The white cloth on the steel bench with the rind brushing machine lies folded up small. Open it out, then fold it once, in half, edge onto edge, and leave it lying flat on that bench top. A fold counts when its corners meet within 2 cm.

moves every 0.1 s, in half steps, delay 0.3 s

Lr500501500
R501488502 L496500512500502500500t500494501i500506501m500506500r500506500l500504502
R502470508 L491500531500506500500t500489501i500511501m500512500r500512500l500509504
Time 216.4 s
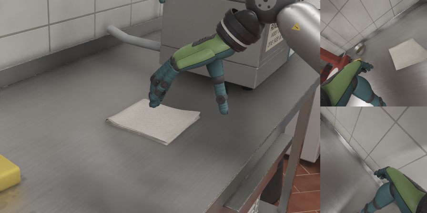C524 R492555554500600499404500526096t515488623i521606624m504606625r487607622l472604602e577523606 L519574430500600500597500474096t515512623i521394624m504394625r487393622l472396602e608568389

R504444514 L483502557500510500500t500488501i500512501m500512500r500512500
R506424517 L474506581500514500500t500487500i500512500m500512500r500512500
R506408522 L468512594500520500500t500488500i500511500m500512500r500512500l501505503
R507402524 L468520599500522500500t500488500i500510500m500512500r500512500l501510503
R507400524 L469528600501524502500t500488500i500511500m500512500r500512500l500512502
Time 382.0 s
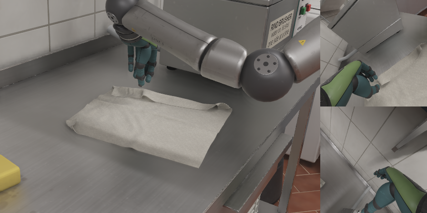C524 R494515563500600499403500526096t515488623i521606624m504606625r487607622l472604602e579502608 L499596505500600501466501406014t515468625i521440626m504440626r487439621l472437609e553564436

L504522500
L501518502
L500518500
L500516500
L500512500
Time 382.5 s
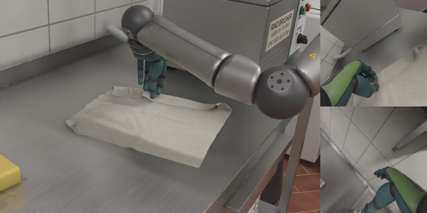C524 R494515563500600499403500526096t515488623i521606624m504606625r487607622l472604602e579502608 L504603504500600501471501404010t515466624i521441626m504441626r487440621l472438609e558569432

Lt500501500i500498500m500499500r500499500l500499500
L500506500t500503500i500496500m500496500r500497500l500497500
L500506504t500501500i500497500m500497500r500499500l500499500
L501504506t500505500i500492500m499493500r500496500l500496500
L501504506500500500500t500504500i500493500m499495500r500499500l500499500
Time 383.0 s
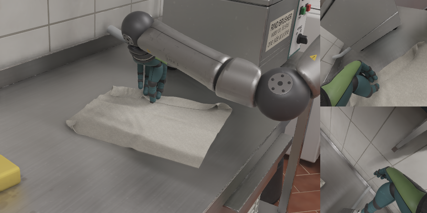C524 R494515563500600499403500526096t515488623i521606624m504606625r487607622l472604602e579502608 L505606505500600501471501404010t515466624i521441625m504441625r487440621l472438609e559570432

L501504506t500509500i500489500m499490500r500494500l500494500
L503504505m500494500r500497500l500497500
L503504505t499511500i500490500m500491500r500494500l500494500
L501504506502500499500t500510500i500492500m501493500r500496500
L500504504t500512500i500491500m501491500r500494500l500494500
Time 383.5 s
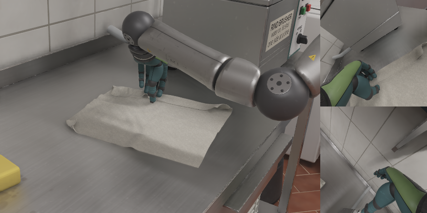C524 R494515563500600499403500526096t515488623i521606624m504606625r487607622l472604602e579502608 L505606506500600501471501404024t515471624i521432624m503432625r487434621l472432609e559570433

L500504504t500512501i500495501m501492501r500494500l500494500
L502504503t500512501i500500501m500497501r500495500l500495500
L502504503t500512501i500500501r500494500l500494500
L500504504
L501504506t501508500i500498500m500499500r500495500l500495500
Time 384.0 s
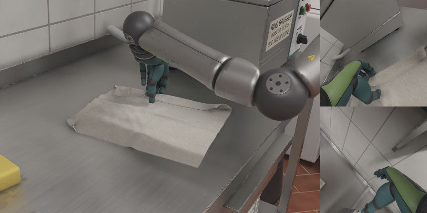C524 R494515563500600499403500526096t515488623i521606624m504606625r487607622l472604602e579502608 L505606508501600502471502404048t515484624i521421625m505420625r487426622l472424609e558570434

L501504506i500498500m500498500
L503504505t501505500i500496500m500496500r500496500l500496500
L502504503i500496500m500496500r500496500l500496500
L501504506t501503500i500496500m500496500r500496500l501496500
L501504506i500496500m500496500r500496500l501497500
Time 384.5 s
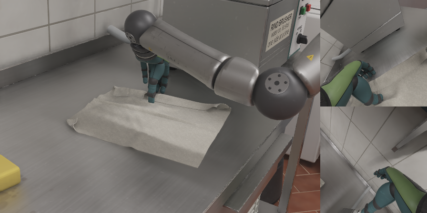C524 R494515563500600499403500526096t515488623i521606624m504606625r487607622l472604602e579502608 L506606509501600501471502404060t515495624i521420626m504419625r487419622l472417609e558571435

L503504505t501502500i500496500m500496500r500496500l500497499
L503504505t501501500i500496500m500496500r501496500l500497499
L501504506t501501500i500496500m500496500r501496500l500497499
L501502506t501501500i500495500m500495500r500495500l500494498
L503502505
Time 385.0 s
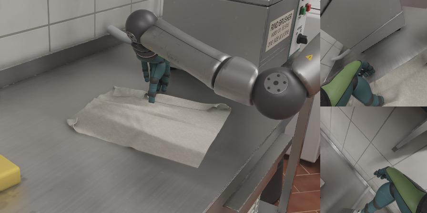C524 R494515563500600499403500526096t515488623i521606624m504606625r487607622l472604602e579502608 L506606511500600501471501404072t515500624i521413626m504413625r487412622l473411609e558571436

L503502505t501502500i500496500m500496500r500496500l500496498
L501502506
L501502506t500504500i500495500m500495500r500495500l499496498
L501502506t500501500i500498500m500498500r500498500l499496498
L503502505t500505500i500495500m500495500r500495500l499494497
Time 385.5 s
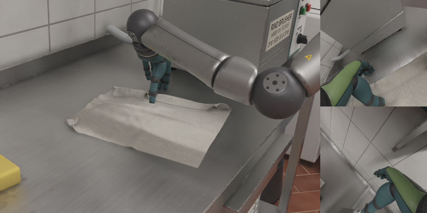C524 R494515563500600499403500526096t515488623i521606624m504606625r487607622l472604602e579502608 L507606513501600501471501404082t515503624i521407626m504407625r488406622l473406607e558571436

L501502506t500502500i500498500m500498500r500498500
L501502506t500504499i500495499m500494500r500494500l499492496
L501502506t500500501i500498500m500497500r500497500l499494497
L501502506t500502500i500495499m500493500r500494500l499494497
L501500506t501500500i500497499m500494500l499494497
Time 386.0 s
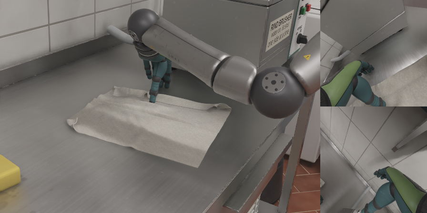C524 R494515563500600499403500526096t515488623i521606624m504606625r487607622l472604602e579502608 L507606514501600501471501404094t516509623i521401626m504401626r488401622l473405607e558571437

L502500503t500499500
L501500502t500498500m500499499
L500492500t500498500m500501500
L500480500t500497501m500501500
L500472500t500499501
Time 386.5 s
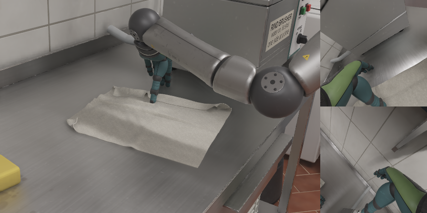C524 R494515563500600499403500526096t515488623i521606624m504606625r487607622l472604602e579502608 L508606516501600501471502404096t516511623i521398625m504393626r487394622l472397603e558572438

L500472500t499496502i500499500m500502500r500501500l500501501
L502470496500498500500t499488501i500505500m500507500r500507500l501505503
L508470490500496500500t500487500i500510500m500512500r500512500l501508504
L514466485498496501500t500491500i500511500m500512500r500511500l500508504
L516466483498496501500t500492499i500510499m500512500r500511500l500508504
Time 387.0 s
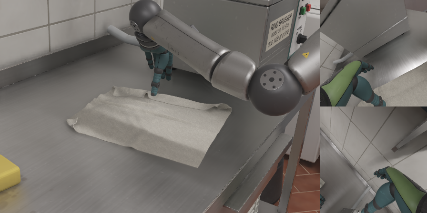C524 R494515563500600499403500526096t515488623i521606624m504606625r487607622l472604602e579502608 L508600515501600502471502404096t515507624i521398626m504395625r487395622l472397603e557570438

L510474489t500489500i500510500m500512500r500511500l500510503
Lt500489500i500511500m500512500r500511500l500510502
Lt500496500i500505500m500506500r500510500
Lt500498500i500505500m500505500r500505500l500504500
Lt500502500i500501500m500501500r500504500l500504499
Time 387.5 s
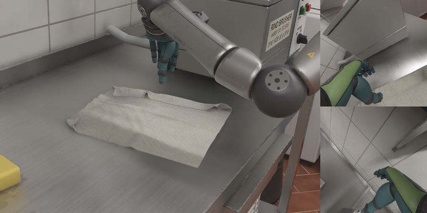C524 R494515563500600499403500526096t515488623i521606624m504606625r487607622l472604602e579502608 L511593512500600501474501403058t515489625i521416626m504415625r488414622l472412609e557569433

Lt500497500i500503500m500502500
Lt500499500i500501500m500502500l500500499
L506488494497498499500i500502500m500501500l500500501
L511472487497496499500t500494499i500504499m500503499
L512466486498494501500t500499500i501500500m500501500l500501500
L513470487i500499500
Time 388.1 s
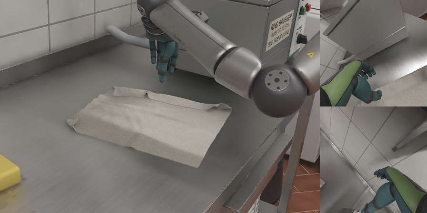C524 R494515563500600499403500526096t515488623i521606624m504606625r487607622l472604602e579502608 L511593512500600501474501403048t515485625i521423626m504422625r488422622l472420609e557569433

L508482490
L502492496i500499500
hold
hold
L517502490500502500500t500498500i500502500m500502500r500502500l500503500
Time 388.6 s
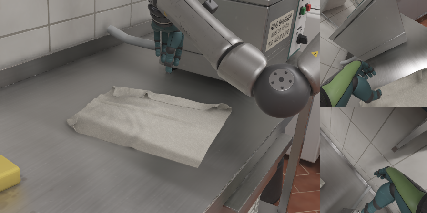C524 R494515563500600499403500526096t515488623i521606624m504606625r487607622l472604602e579502608 L514586509500600499478499403045t515483625i521424625m504423625r488422622l472420609e557567430

L537504480500506500500t500495500i500505500m500505500r500505500l500506500
L560512468500512500500t500495500m500505500r500505500l500506500
L577522461500516500500t500495500i500505500m500505500r500505500l500505500
L584538457500518500500t500498500i500501500m500501500r500504500
L579546461501520497500t500494499i500503500m500502500
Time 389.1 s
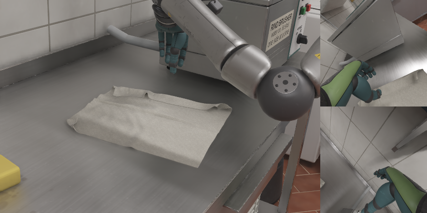C524 R494515563500600499403500526096t515488623i521606624m504606625r487607622l472604602e579502608 L518586507499600499476499403042t515482625i521425625m504425625r488425622l472423609e559568427

L567554469501518497500t500499500i500501500m500501500
L551554476500516500500t500495499i500503500m500502500
L529542487500510500500t500501500i500501500m500501500
L511528496
L502520499499502498500i500499500
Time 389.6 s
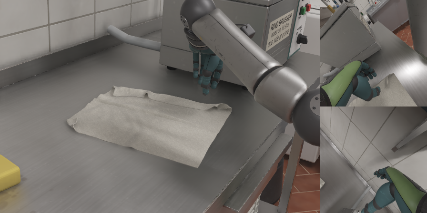C524 R494515563500600499403500526096t515488623i521606624m504606625r487607622l472604602e579502608 L538596497500600500460500408030t515475624i521430625m504430625r488430622l472428609e572572413

L500516500
L498510501
L500504500
hold
Lt500498500i500503500m500503500r500503500l500503500
